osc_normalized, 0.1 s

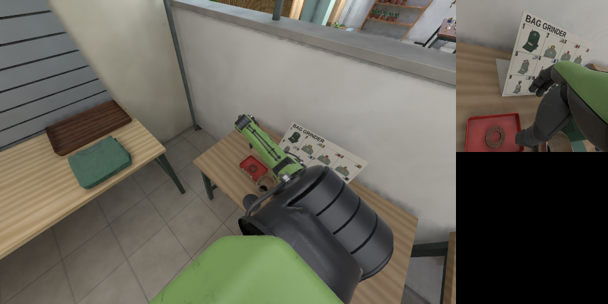R 405 -524 232, 0 0 -100, -53 -85 0, 72, tips 14 3 124, 24 90 125, 6 91 125, -10 40 66. Base. Head -40 53. Camera 107 -48 893, 46 -38 -80, -64 -77 0

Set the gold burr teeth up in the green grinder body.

[0.012, 0.001, -0.005, -0.005, 0.009, -0.001, -0.50, 0.000, 0.000, 0.000, 0.000, 0.000, 0.000, 0.000, 0.000, 0.000, 0.000, 0.000, 0.000, -0.026, 0.000, -0.027, 0.000, 0.000]
